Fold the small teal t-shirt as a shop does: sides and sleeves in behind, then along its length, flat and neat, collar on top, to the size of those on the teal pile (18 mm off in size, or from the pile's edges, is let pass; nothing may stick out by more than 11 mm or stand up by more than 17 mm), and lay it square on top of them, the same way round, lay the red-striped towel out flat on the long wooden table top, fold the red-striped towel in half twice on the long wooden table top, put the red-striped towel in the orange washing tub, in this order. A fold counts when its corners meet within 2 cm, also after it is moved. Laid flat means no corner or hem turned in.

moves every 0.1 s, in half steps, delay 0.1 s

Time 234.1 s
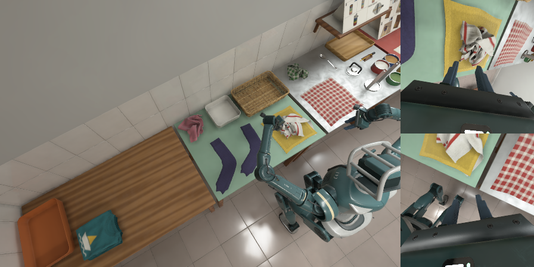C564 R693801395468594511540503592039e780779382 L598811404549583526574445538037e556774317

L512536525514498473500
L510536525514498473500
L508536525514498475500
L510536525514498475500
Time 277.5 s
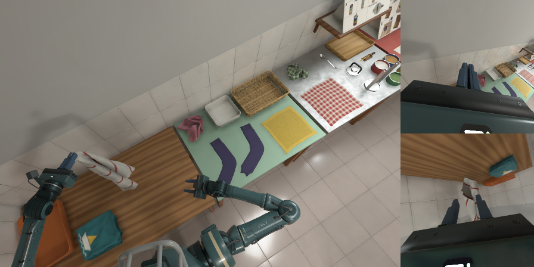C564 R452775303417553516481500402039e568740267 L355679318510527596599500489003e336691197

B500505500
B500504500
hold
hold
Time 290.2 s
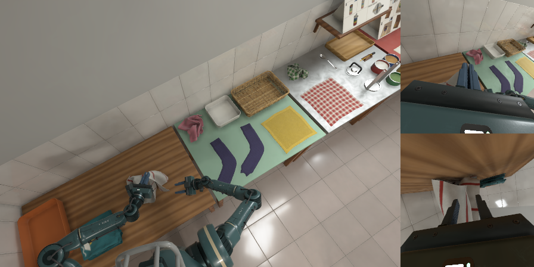C564 R425830309407534489512500401039e538777285 L405754317509540591600500490003e340709228

R454522492500500500500
R456518494
R458516493
R460512495
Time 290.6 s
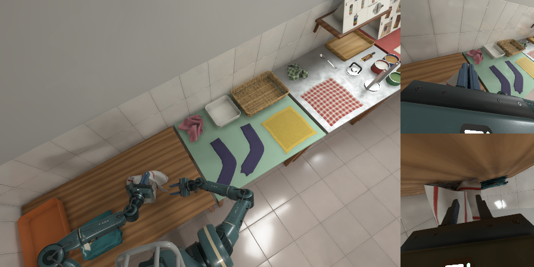C564 R416835307407534488513500401039e530783287 L405754317509540591600500490003e340709228

R468508495
R482504497
hold
hold
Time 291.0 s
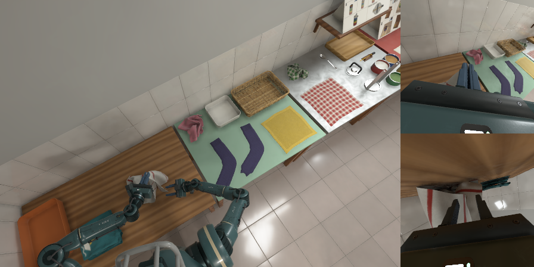C564 R410836306407534488513500401039e525785288 L405754317509540591600500490003e340709228

hold
hold
hold
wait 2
R496504500
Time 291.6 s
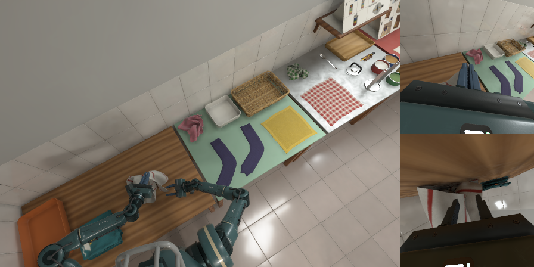C564 R410836306407534488513500401039e525785288 L405754317509540591600500490003e340710228

R492506499500500500489
R490506499
R490504499
hold
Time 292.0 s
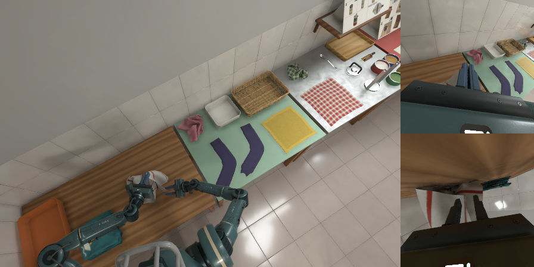C564 R409837306407534488513500401028e523786288 L405754317509540591600500490003e340710228

hold
R500500500500500500487
hold
hold
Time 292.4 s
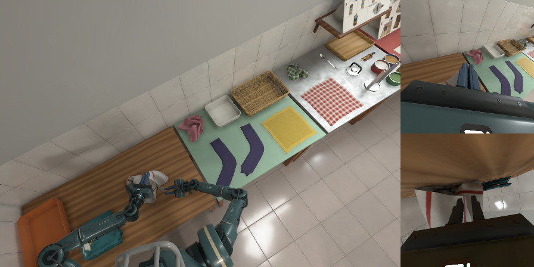C564 R408837306407534488513500401015e523786288 L405754317509540591600500490003e340710228

hold
R500500498500500500485
hold
hold
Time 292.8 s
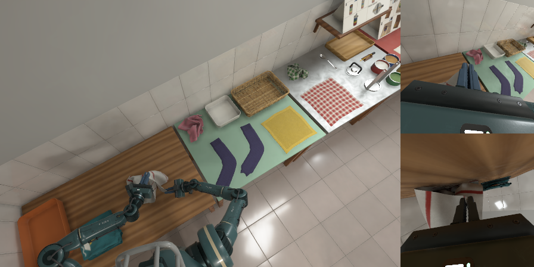C564 R408837306407534488513500401002e523786288 L405754317509540591600500490003e340710228

hold
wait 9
Re499508492
Re500516482
Re500522478
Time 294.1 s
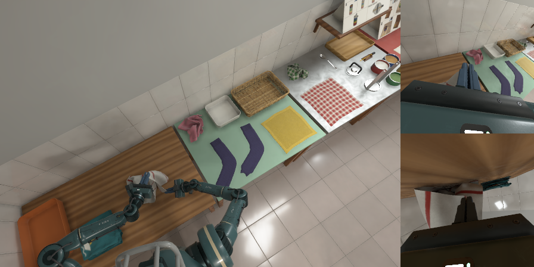C564 R408837306407534488513500401002e523787287 L405754317509540591600500490003e340709228

R500498500 L498498500
R502492502502500500500e505506490 L494492499500498498500
R501484506504502498500e508498497 L490484499500496496500
R501482506504502498500 L486482497501496494500
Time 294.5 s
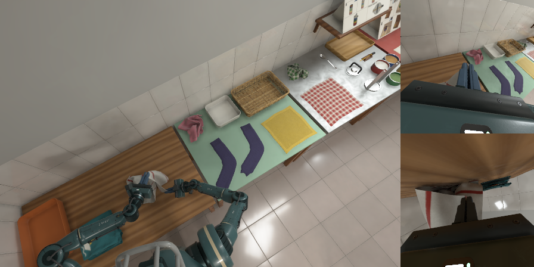C564 R409836306407534488513501401002e523790284 L405753317509540591600499491003e340709228

R503478508506502497500 L484480497502496494500
R503478510506502497500 L482480498503496492500
R503476512506502497500 L482480498503494492500
R503474512508502497500 L480478498503494490500
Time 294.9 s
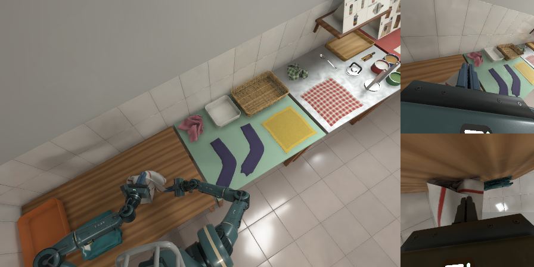C564 R409832308407537491511504401002e525787286 L402749316508539592600495493003e338708225

R503472514510504497500 L478478498503492490500
R505472516510504495500 L474478500503492490500
R505470516510504495500 L472476500503492488500
R504466518512504495500 L472476500503490486500
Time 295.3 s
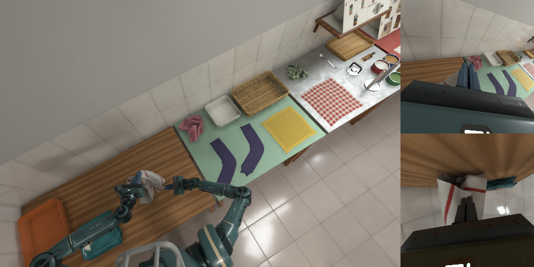C564 R410826311408540496509511401002e527780290 L397745316506537593599488499003e335708221

R506464521513504493500 L470476497505490486500
R506462523515504491500 L468476497505488484500
R506462525515506491500e497424540 L466478497505488484500
R506462523515506493500e497430532 L466480497503488484500
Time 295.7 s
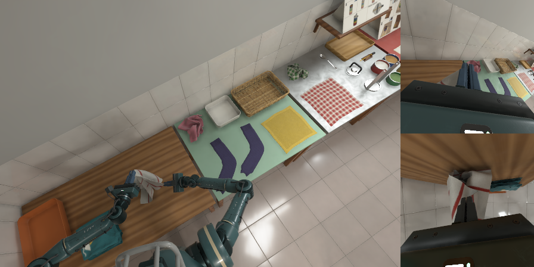C564 R411819315410545503507520402002e529769297 L390740316503533594597477505003e332710217

R508458525515504493500e507458513 L464480499503488482500
R508456525517504493500e514490495 L462478499506486480500
R510454529519508492500e517504489 L462478499506486480500
R507450533519508492500 L460478499506484478500
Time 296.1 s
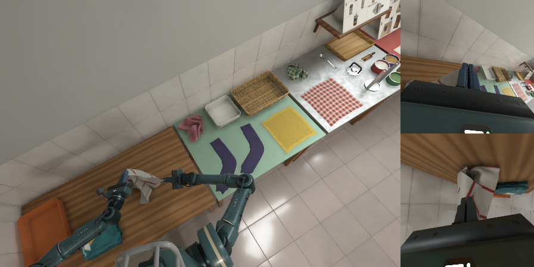C564 R412810320413548511505530405002e530759300 L383735315498530595593465513003e329711213

R507446535521508490500 L458480498506484476500
R507442535523508490500 L456482498508482477500
R507442533523508490500 L456484500508482477500
R505440535523508490500 L456484500506482476500
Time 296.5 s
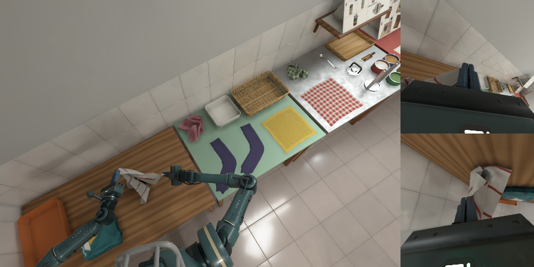C564 R414799327418552523502544410002e532758300 L374731315492527596583449521003e326714209

R503438534523508490500 L456484500506482474500
R503436534523508490500 L456486500506480474500
R503432536523508488500 L458488502508480475500
R501430536525508488500 L459488505508482475500
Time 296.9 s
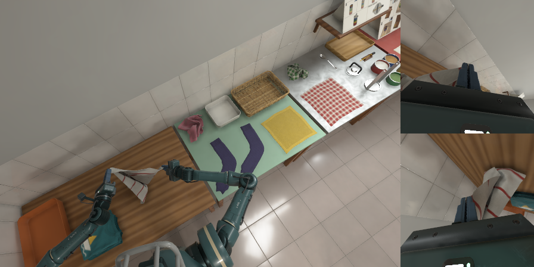C564 R415786335423553537501558419002e531755301 L365728315484525595569434529003e324717206

R499432534525508488500e481470516 L457490504508482475500
R497430536525508490500 L459490505508480475500
R497428536523508490500 L461490505506480474500
R495428536523508490500 L463492507506482474500
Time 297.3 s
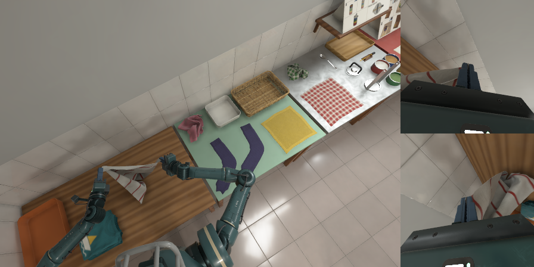C564 R415771342431551550502572430002e528749305 L356725316475523594551420533003e323719206

R493426534523508488500 L463492507508482475500
R491426533523508488500 L463492509508482475500e502500504
R491428533523508490500 L467492509506482476500
R489430533521508492500 L469490511506484478500
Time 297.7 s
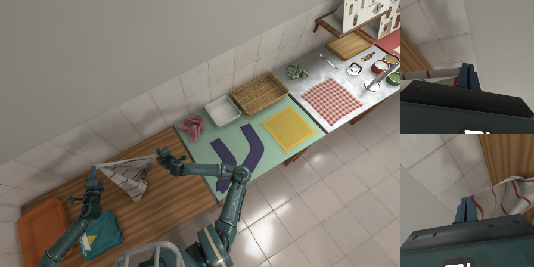C564 R414756350438548562505582443002e521744308 L348724318467524591530411534003e323721207

R487428531521508492500 L469490513506484478500
R485430531521506492500 L469490513506484478500
R483432531519506492500 L473490514506486480500
R486434529517506491500 L475490514505486482500
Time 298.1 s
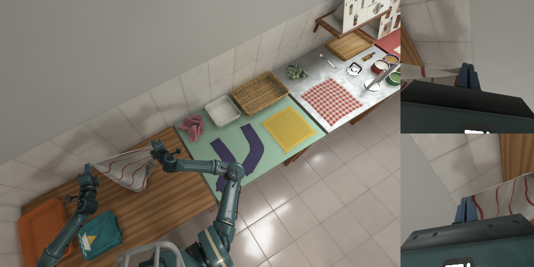C564 R411741356444541572508589455002e514738311 L341722320461526588511406533003e324721209

R484434529517506491500 L477488516505488482500
R486440529515506493500e472466504 L480486518505488484500
R488442529514504495500 L482484521503490486500
R490444529512504495500 L484484521503490486500
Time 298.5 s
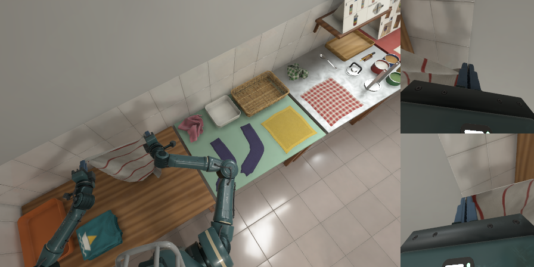C564 R408728363450536579512593465002e506732312 L336719324457528585496405530003e326721212

R488446527510504495500 L484482521503492488500
R486452525508502497500 L484478523503494492500
R488458525506502499500 L486474523502496496500
R488464525 L488470523
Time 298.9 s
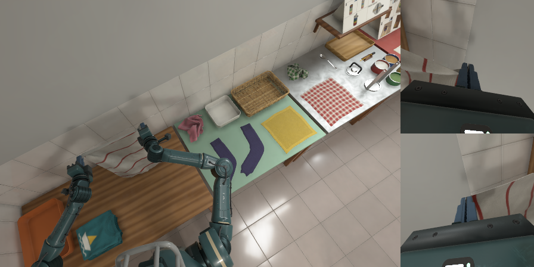C564 R405717368453532582515595472002e500726312 L333716329454531583486405528003e328719217

R488466523 L486468521
R488468521 L486470521
R488470521 L486472521
R490472521 L488472521
